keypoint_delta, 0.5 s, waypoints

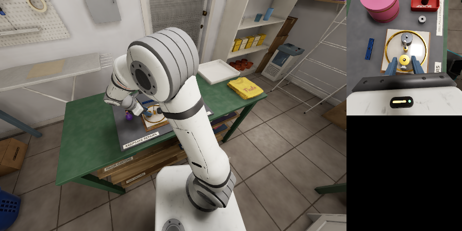R -150 520 444, 45 83 32, 59 0 -81, 39. Camera 603, 0 78 62, 100 0 0

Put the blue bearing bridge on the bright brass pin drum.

R487466537484515480479515477
